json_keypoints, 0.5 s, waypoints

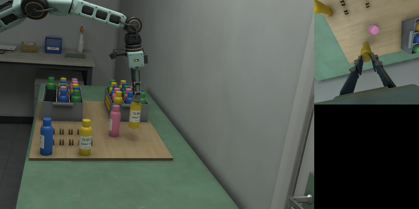R 714 -92 211, 17 1 -99, -1 100 0, 28. Base. Camera 425 -1547 609, 24 93 -28, 97 -22 11
{"arm": {"points": [694.3, -92.6, 328.9, 714.4, -115.9, 210.4, 713.7, -68.0, 210.6]}, "base": [0.0, 0.0, 0.000]}

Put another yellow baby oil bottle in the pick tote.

{"arm": {"points": [652.2, -42.7, 423.2, 672.2, -52.1, 304.8, 671.9, -32.1, 304.8]}, "base": [0.1, 0.0, 0.000]}
